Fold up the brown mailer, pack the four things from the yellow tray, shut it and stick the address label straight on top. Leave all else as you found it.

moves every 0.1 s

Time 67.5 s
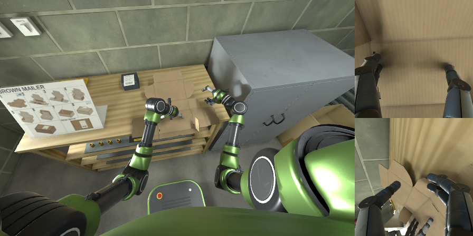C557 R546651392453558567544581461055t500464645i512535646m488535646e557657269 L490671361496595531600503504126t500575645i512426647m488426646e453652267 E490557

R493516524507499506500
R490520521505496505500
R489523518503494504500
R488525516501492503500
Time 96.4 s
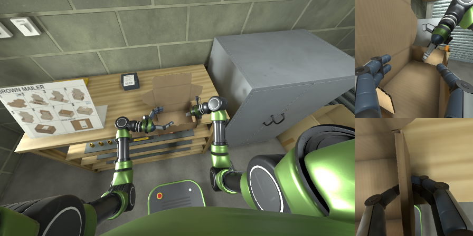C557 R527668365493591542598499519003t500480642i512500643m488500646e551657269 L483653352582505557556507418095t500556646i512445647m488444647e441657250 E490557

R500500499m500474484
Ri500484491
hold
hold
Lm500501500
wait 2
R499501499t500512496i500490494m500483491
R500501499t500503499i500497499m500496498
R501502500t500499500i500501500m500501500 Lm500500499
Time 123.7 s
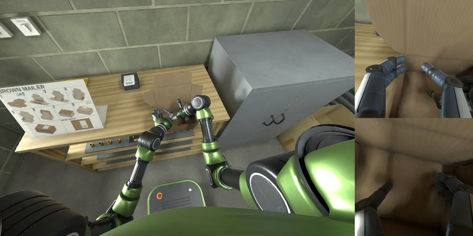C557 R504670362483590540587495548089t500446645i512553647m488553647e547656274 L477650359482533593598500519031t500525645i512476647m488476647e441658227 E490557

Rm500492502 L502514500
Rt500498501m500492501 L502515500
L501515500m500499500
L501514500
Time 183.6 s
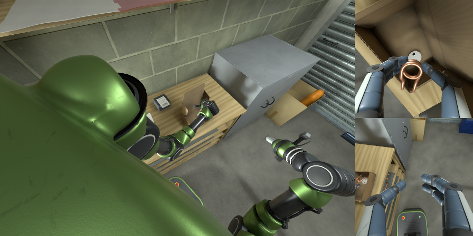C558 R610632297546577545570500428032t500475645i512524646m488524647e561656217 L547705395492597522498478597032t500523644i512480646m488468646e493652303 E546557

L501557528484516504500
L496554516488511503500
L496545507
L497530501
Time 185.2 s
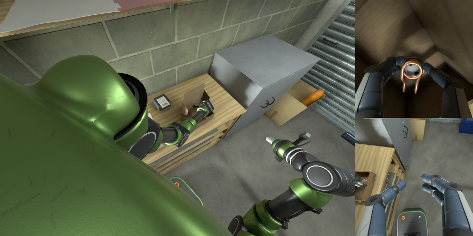C558 R610632297546577545570500428032t500475645i512524646m488524647e561656217 L548726402490599508512493599043t500529645i512474646m488464646e499646316 E546557

Lt500524500i500475500m500478500
Lt500527500i500472500m500476500
Lt500527500i500473500m500475500
Lt500521501i500476500
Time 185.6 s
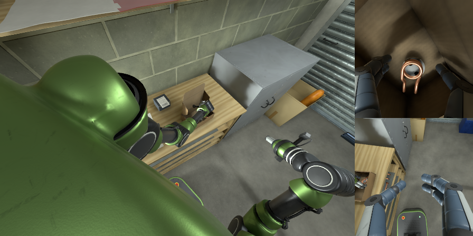C558 R610632297546577545570500428032t500475645i512524646m488524647e561656217 L548726402490599508512493599104t500560646i512442647m488436647e499646316 E546557

Lm500490500
Lt500508500i500492500m500497500
Lt500504499
hold
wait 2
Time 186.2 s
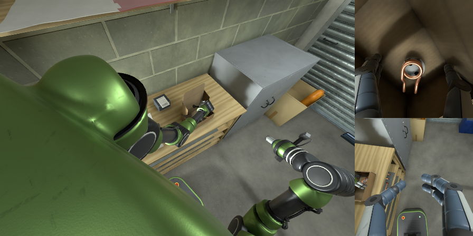C558 R609632297546577545570500428032t500475645i512524646m488524647e561656217 L548726402490599508512493599126t500575646i512426647m488426647e499646316 E546557

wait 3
L501487497
L504466494500499500500
L506446486500497501500
L507436476500494502500
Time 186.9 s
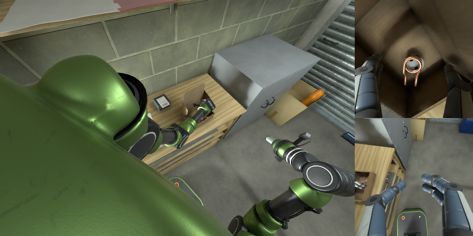C558 R609632296546577545570500428032t500475645i512524646m488524647e561656217 L549718401489599508511493599126t500575645i512426647m488426647e498647313 E546557

L502438463500491502500
L493447451500489502500
L481460442501487502500
L469472438501485502500
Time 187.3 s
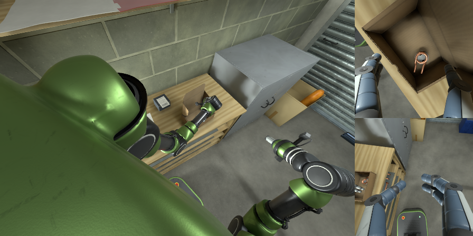C558 R609632297546577545570500428032t500475645i512524646m488524647e561656217 L548701389487599508501492600126t500575645i512426647m488426647e494652304 E546557

L459483438502483501500
L451491441503482501500
L445497447504480500500
L441502454504478499500
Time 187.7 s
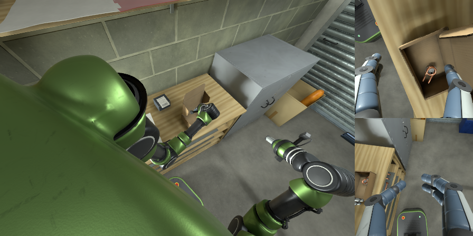C558 R610632297546577545570500428032t500475645i512524646m488524647e561656217 L534696370485599509483489598126t500575645i512426647m488426647e482657290 E546557

L439503466504476498500
L439503481505475497500
L441502498505475497500
L443501514505475496500
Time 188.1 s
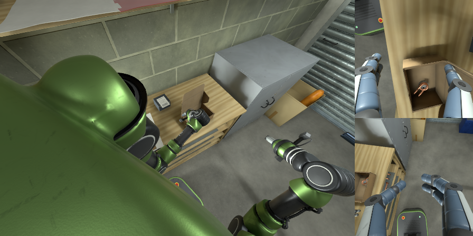C558 R610632297546577545570500428032t500475645i512524646m488524647e561656217 L516697363486599510458485589126t500575645i512426647m488426647e471658280 E546557

L446499527504474496500
L448498537503474495500
L449497545502474495500
L450497550502475495500
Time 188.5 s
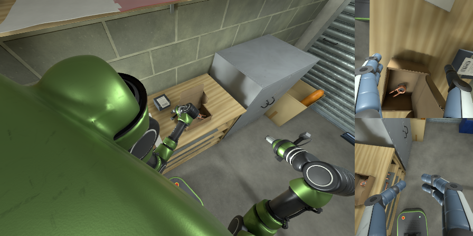C558 R610632297546577545570500428032t500475645i512524646m488524647e561656217 L499697373489599510434485574126t500575645i512426647m488426647e472658282 E546557

L449496552501475496500
L448497552501475496500
L446498549500475496500
L445500544499474496500
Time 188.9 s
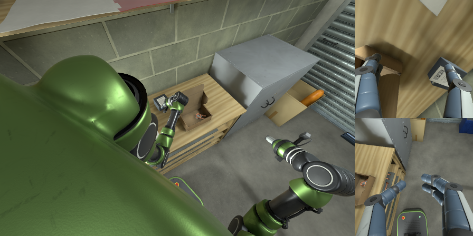C558 R610632297546577545570500428032t500475645i512524646m488524647e561656217 L483697389492599508416489553126t500575645i512426647m488426647e475657294 E546557

L443501538498474496500
L441502532498474497500
L439503525498475497500
L438504519498475498500
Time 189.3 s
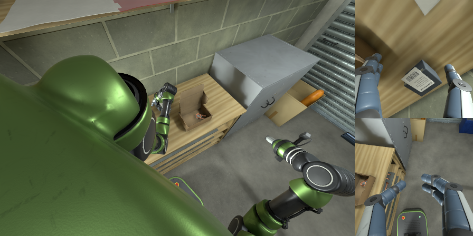C558 R610632297546577545570500428032t500475645i512524646m488524647e561656217 L465698400495600503404494527126t500575645i512426647m488426647e474654308 E546557

L436504512498475498500
L434504506499474498500
L431503498499474498500
L429503491500474499500
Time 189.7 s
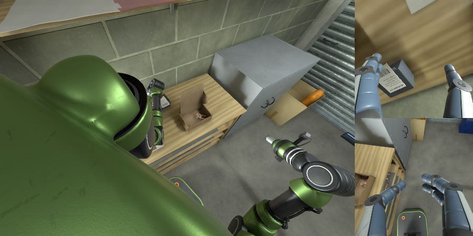C558 R610632297546577545570500428032t500475645i512524646m488524647e561656217 L445700403497600500400497500126t500575645i512426647m488426647e468650317 E546557

L428502484501475499500
L428501478501475499500
L428501473502476499500
L429501469502477499500
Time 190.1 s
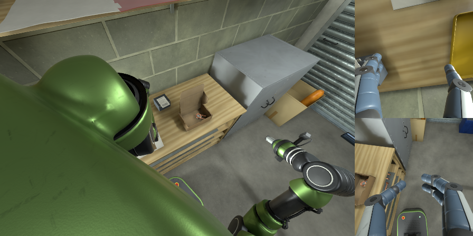C558 R610632297546577545570500428032t500475645i512524646m488524647e562656217 L422700398499600500404499473126t500575645i512426647m488426647e460649318 E546557

L431502465502478499500
L432503463502479500500
L433505462501479500500
L434508461501479500500
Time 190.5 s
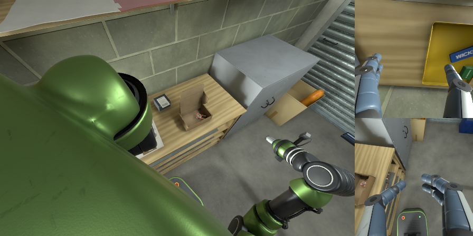C558 R610632297546577545570500428032t500475645i512524646m488524647e562656217 L401702387500600503413501451126t500575645i512426647m488426647e453649316 E546557

L435511461500479500500
L436515461500479500500
L437519462500479500500
L437525463499479500500
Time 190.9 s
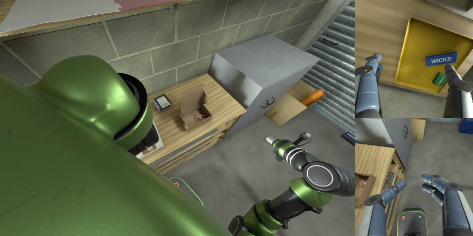C558 R610632297546577545570500428032t500475645i512524646m488524647e562656217 L380706376500600503427502432126t500575645i512426647m488426647e444647316 E546557

L440529467498480500500
L444532470497481500500
L456528476498484500500
L472518484
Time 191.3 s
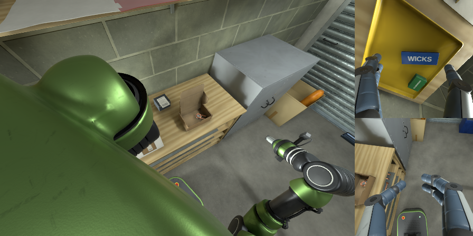C558 R610632297546577545570500428032t500475645i512524646m488524647e562656217 L362716366501600500443501418126t500575645i512426647m488426647e431639320 E546557

hold
hold
hold
hold
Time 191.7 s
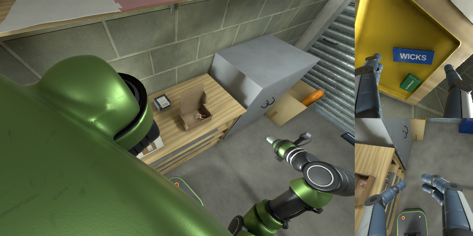C558 R610632297546577545570500428032t500475645i512524646m488524647e562656217 L359718364500600500446500416126t500575645i512426647m488426647e427636321 E546557

L500499499t500497500i500503500m500503500
Lt500495502i500504501m500503501
Lt500498500i500502499m500502499
Lt500495502i500503501m500503501
Lt500501499i500500499m500500499
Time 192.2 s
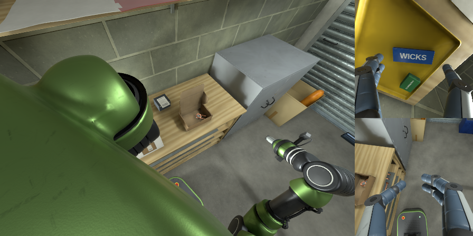C558 R610632297546577545570500428032t500475645i512524646m488524647e562656217 L359718364500600500446500416122t500570647i512430648m488430647e428636321 E546557

hold
L501501498
L502512498
L502524498
L502531498
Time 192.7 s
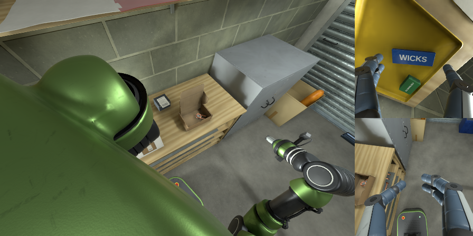C558 R610632297546577545570500428032t500475645i512524646m488524647e562656217 L359721364500600500446500416125t500572645i512430647m488429647e427636322 E546557

L501530498
L501520498
hold
hold
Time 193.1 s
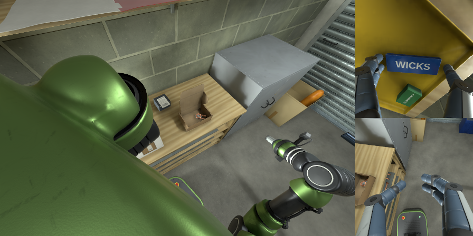C558 R610632297546577545570500428032t500475645i512524646m488524647e562656217 L360729364500600500446500416126t500572645i512430647m488429647e423630326 E546557

hold
hold
L500499499
hold
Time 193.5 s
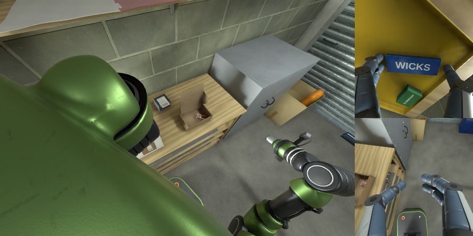C558 R610632297546577545570500428032t500475645i512524646m488524647e562656217 L360729364500600500446500416126t500572645i512430647m488429647e422630326 E546557

L500499499
hold
Lt500495500i500505500m500505500
hold
Lt500495500i500505500m500505500
